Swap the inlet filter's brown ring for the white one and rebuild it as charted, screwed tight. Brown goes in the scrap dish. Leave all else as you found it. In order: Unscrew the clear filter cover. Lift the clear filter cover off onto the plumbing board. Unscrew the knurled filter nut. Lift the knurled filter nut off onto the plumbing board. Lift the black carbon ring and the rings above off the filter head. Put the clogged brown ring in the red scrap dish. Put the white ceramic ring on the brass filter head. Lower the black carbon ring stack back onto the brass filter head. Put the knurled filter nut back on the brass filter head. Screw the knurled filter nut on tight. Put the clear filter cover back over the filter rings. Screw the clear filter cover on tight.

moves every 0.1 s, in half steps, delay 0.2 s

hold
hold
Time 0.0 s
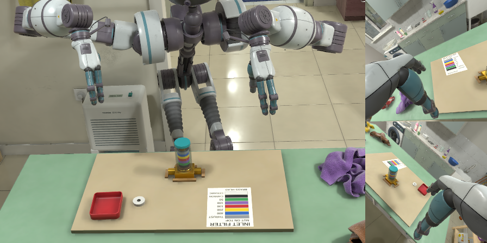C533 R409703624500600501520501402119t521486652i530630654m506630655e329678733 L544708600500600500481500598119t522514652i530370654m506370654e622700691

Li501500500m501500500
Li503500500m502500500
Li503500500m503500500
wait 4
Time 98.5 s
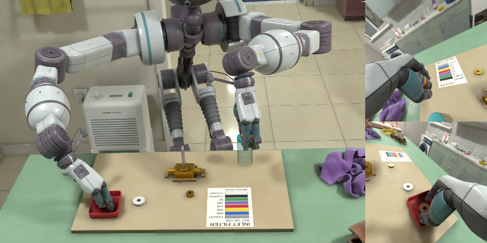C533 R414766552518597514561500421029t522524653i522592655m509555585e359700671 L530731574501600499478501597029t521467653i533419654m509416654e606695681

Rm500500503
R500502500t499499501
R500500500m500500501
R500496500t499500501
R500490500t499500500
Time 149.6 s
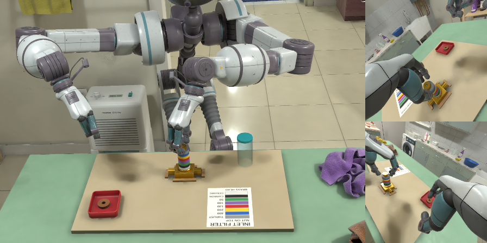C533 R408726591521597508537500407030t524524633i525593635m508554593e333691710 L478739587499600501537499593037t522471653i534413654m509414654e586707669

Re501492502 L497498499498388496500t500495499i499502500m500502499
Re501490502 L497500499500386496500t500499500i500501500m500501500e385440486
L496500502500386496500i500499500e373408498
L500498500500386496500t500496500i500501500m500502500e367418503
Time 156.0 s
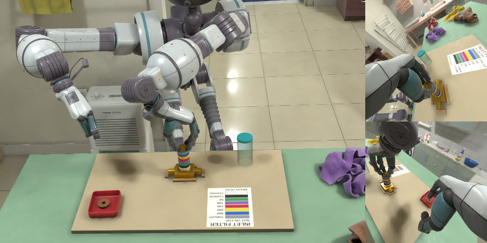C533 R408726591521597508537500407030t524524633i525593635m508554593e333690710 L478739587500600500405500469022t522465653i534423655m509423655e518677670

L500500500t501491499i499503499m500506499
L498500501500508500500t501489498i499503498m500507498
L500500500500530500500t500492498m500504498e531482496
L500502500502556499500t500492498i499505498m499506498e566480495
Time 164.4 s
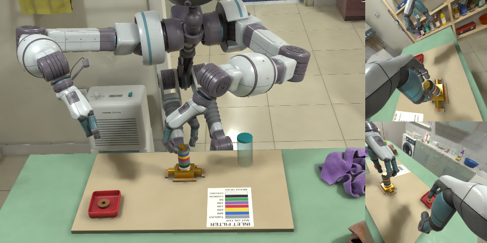C533 R408726591521597508537500407030t524524633i525593635m508554593e333690710 L479739587501600501592499539039t521472654i534413655m509413654e584712667

L498498501498414501500e495498498
L498502501498412501500
L497500499497406499500
L497498499497400499500t500499500i500502500
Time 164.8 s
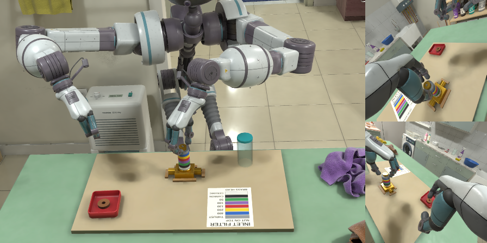C533 R408726591521597508537500407030t524524633i525593635m508554593e333690710 L478739587500600501554499584037t521471654i534413655m509413654e588707669

L497498499497394499500t500497500i500503500m500504500e422462479
L498500501498390496500t500493498i499504499m500503499
L497498499500386496500t500499500i500501500m500500501e385452481
Re500498500 L496500500500386496500t500499500i500501500m500500501e374412495
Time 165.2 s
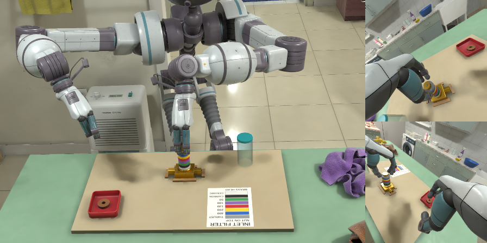C533 R408726591521597508537500407030t524524633i525593635m508554593e333690710 L478740587498600501487499599035t521470654i534415655m509414654e578702666

L498498501500386496500t501492499i500505499m500504499e369406504
L501494502498386496500t500501500i500501500m500502499e370452501
L500498500500392496500t500499500i500503500m500504500e365470504
L499504498502402495500t499503501i500503501m500504501e365452519
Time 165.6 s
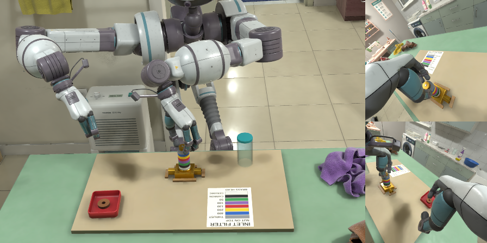C533 R408726591521597509537500407030t524524633i525593635m508554593e333690710 L478740587499600501420498560027t522465653i534418654m509416655e555688664

L500498500500410496500i500504500e370444528
L499494503499424498500t500502500i500505500m500505500e383458529
L498496501499444498500i500506500m500500499e404480525
L499496498499470498500
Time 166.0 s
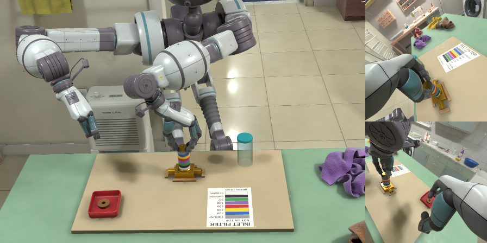C533 R408726591521597509537500407030t524524633i525593635m508554593e333690710 L478740587500600500400500492025t521466653i534422655m509421655e529680667

Lm500499499
Lt501490498i499504498m500506498
Lt502478494i498509496m499511496
Lt503471491i497513495m499515495
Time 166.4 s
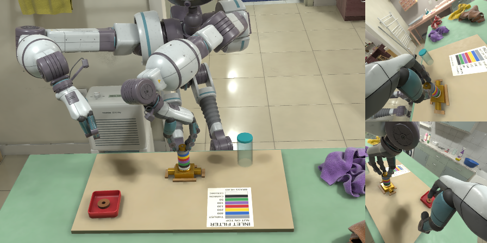C533 R408726591521597508537500407030t524524633i525593635m508554593e333690710 L478740587500600500406500466023t521467653i534426655m509421654e517678670

Lt502480494i498511496m500508497
L498498501i498512496
Lm500509497
L498498501m499509497
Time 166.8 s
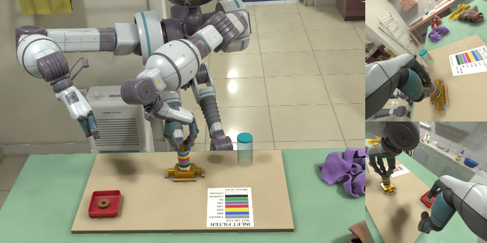C533 R408726591521597508537500407030t524524633i525593635m508554593e333690710 L478740587501600500406501467015t522461652i534427654m509425653e517678670

hold
hold
L501500502501522502500
L501500502501548502500e560474496
L501500502501578502500t501480494m500509496e604486486
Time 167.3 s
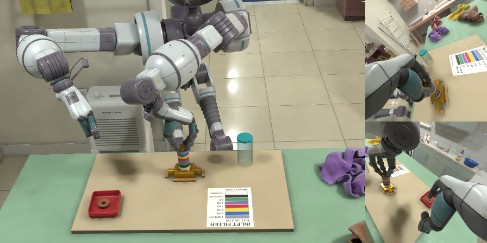C533 R408726591521597508537500407030t524524633i525593635m508554593e333690710 L478739587501600500406501467014t522461652i534427654m508426654e516678670

L500500500501600502500t500477493i497513495m500510496e636508480
L500500500501612502500t500474491i497515494m500511495e653534479
L500500500499614503500t500473490i497516494m500512495e651536487
L502500499499614503500i497517493m500512494
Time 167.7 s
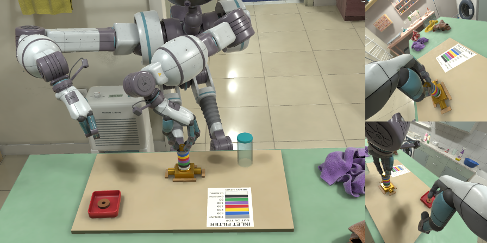C533 R408726591521597508537500407030t524524633i525593635m508554593e333690710 L478740587501600501401501516014t523461652i534427654m508426653e534675668

L501500502500614504500t498474490
L501500502502614504500
L502500499502612504500
L502500499502608504500
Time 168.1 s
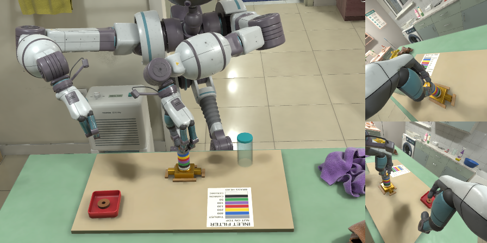C533 R408726591521597508537500407030t524524633i525593635m508554593e333690710 L478739587501600500444501583014t524460652i534426655m509426653e562680668

L500500500502602504500e586548515
L502500499500580504500
L500500500500552504500
L500500500502534504500t496475490
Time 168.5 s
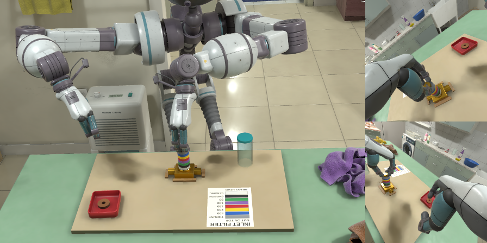C533 R408726591521597508537500407030t524524633i525593635m508554593e333690710 L478739587502600500516499599014t524460652i534426655m509426653e583688671

R498502501 L498500501500488500500
L498500501499476498500
hold
hold
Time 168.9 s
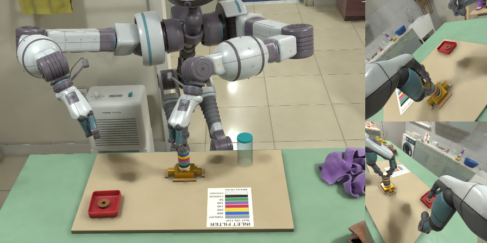C533 R408726591521597508537500407030t524524633i525593635m508554593e333691710 L478739587501600500536500593013t523460652i534427654m509426654e587692671

L502500499
L502500499501504502500
L500500500501514502500
L502500499501522502500
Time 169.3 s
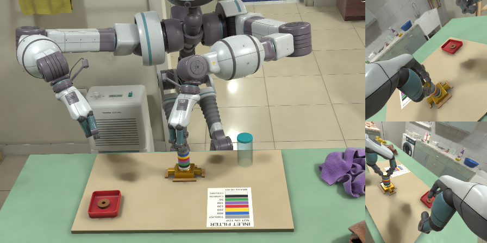C533 R408726591521597508537500407030t524524633i525593635m508554593e333691710 L478739587502600499530500595013t521460652i534427654m509425654e585691671

L502500499501526502500e514512502
L500502500501526502500
R500500500 L500502500499526503500
L500502500499520503500
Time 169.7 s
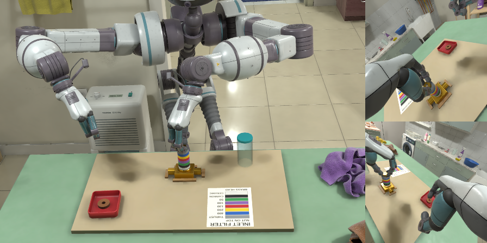C533 R408726591521597508537500407030t524524633i525593635m508554593e333691710 L478739587501600500542499591013t522459652i534427654m509426654e587693671

L498502501501512502500t497477492m499513493
L498508501t503479493i497515495m499512495
hold
hold
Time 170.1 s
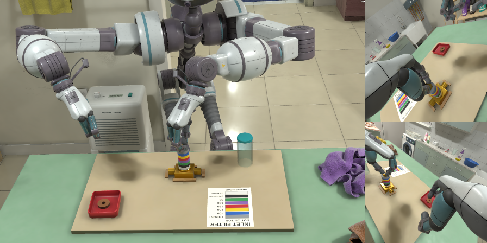C533 R408726591521597508537500407030t524524633i525593635m508554593e333690710 L478738587500600500553500585003t521454650i533432652m508429652e589695671

L501506502500500500500t503481492i499509496m500508496
L501502502500498500500t501498498i500494500m501494500
L500498500502496499500t500522502i502474502m501477502
L500492500502494499500t500534503i502470502m501475502
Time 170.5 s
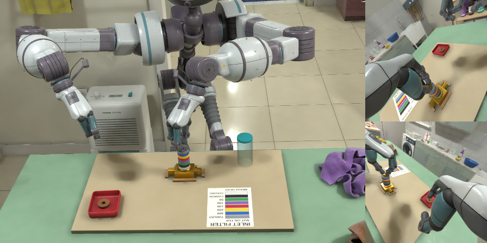C533 R408726591521597508537500407030t524524633i525593635m508554593e333690710 L478738587500600500554501584001t522453651i533433653m508430653e589696671

L500482500500490500500t499533503i500471501m500474502
L504474500500486500500t500517500i499486499m500486500
L520474504500484500500t500505500i499495500e510472511
L539480508500484500500e529474519
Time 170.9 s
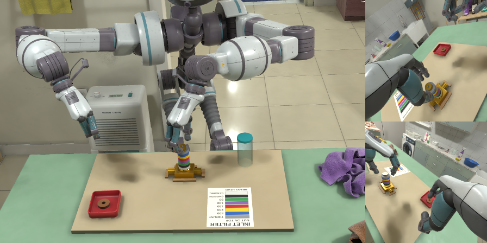C533 R408726591521597508537500407030t524524633i525593635m508554593e333690710 L478736587500600500550500587059t522482653i534402655m509404655e588694671

L566490513500484500500
L583494516500484500500
L596500517500482500500e571498537
L599502518500482500500e571494542
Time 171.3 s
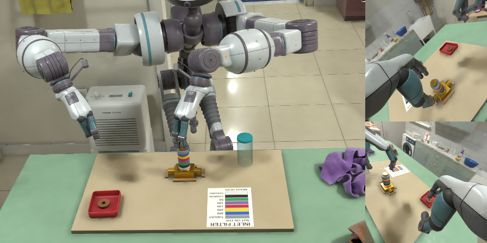C533 R407726591521597508537500407030t524524633i525593635m508554593e333691710 L485732588499600500540500592070t521487653i534397655m509397654e594690675

L600500519502484499500e570496545
L601502521502484499500e568502545
L600500519502484499500e564500547
L597502518502484499500e563502550
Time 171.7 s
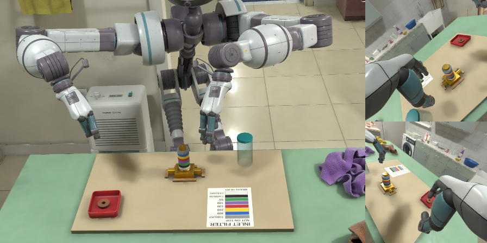C533 R408726591521597508537500407030t524524633i525593635m508554593e333691710 L506732592499600500528500596070t521487653i533397655m509397654e609690684

L587504516502484499500
L573508514499484498500
L544520508499484498500
L517528503502484499500
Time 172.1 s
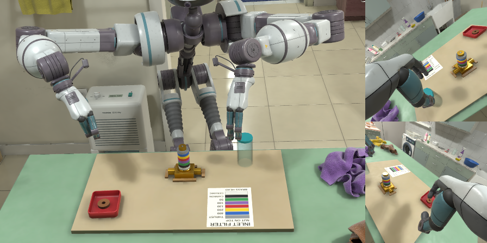C533 R408726591521597508537500407030t524524633i525593635m508554593e333691710 L526732596499600500517500599070t521487653i533397655m509397654e622690694

L500522500502490499500
hold
hold
hold
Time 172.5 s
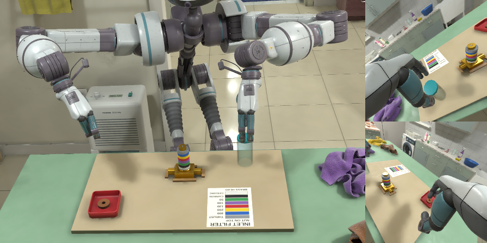C533 R408726591521597508537500407030t524524633i525593635m508554593e333691710 L531737597499600500507500600070t521487653i533397655m509397654e625692696

hold
hold
L501500497
L501500497
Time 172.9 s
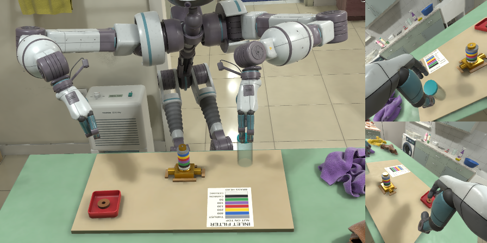C533 R408726591521597508537500407030t524524633i525593635m508554593e333691710 L531737598500600500507500600070t521487653i533397655m509397654e625692696

hold
hold
L496512502t500495500i500503500m500503500
L495526503i500504500m500505500e499504498
L495540503i500504500
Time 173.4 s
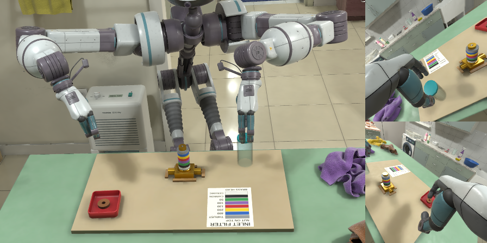C533 R408726591521597508537500407030t524524633i525593635m508554593e333691710 L531737597500600500507500600070t521487653i533397655m509397654e625692696

L498544501t500493500
L500540500t499500500
L500532500t500498500i500504500m500504500
L500518500t500497500i500503500m500502500
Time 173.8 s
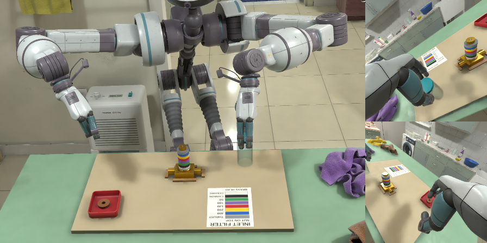C533 R408726591521597508537500407030t524524633i525593635m508554593e333691710 L531745598500600500507500600058t522480653i533401655m509401654e625695695

Lt501483498i500508499m500508499
Lt500499500i500502500m500502500
Lt500496499i500504499m500503499
Lt500499500i500501500m500501500
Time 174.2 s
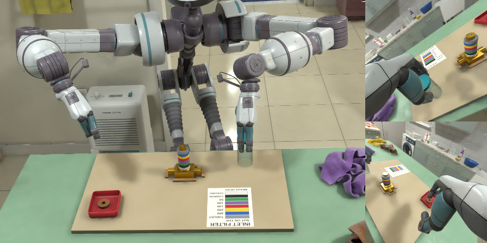C533 R408726591521597508537500407030t524524633i525593635m508554593e333691710 L531748598500600500507500600048t522474653i534406655m509406654e625697695

L500500500500498500500t501491499i500504500m500503500
L500500500500496500500t501484497i499507499m500506499
L500500500500496500500t501483497i499509499m500508498
L500500500500496500500t501483497i499510499m500509498
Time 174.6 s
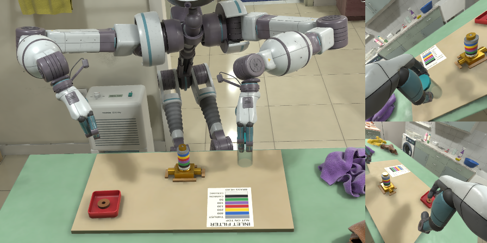C533 R408726591521597508537500407030t524524633i525593635m508554593e333691710 L531748598500600500506500600047t522474653i534407655m509406655e625697695

L500500500500496500500
L500498500500494500500i499509498
L500490500500482500500e488484493
L497480499500468500500e476468487
